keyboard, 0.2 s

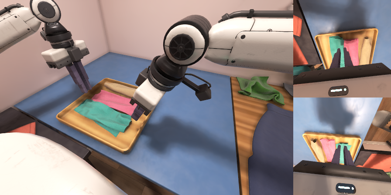R -29 295 251, -36 91 21, -50 0 -87, 13. L -244 300 389, 11 99 -5, 39 0 92, 13. Base. Head 32 42. Camera 398, 0 67 74, 100 0 0

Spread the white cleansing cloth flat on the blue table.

R> d42 r21 s14 k1 e3 l2 z6 L> d13 r23 s3 k1 q1 l2 z7
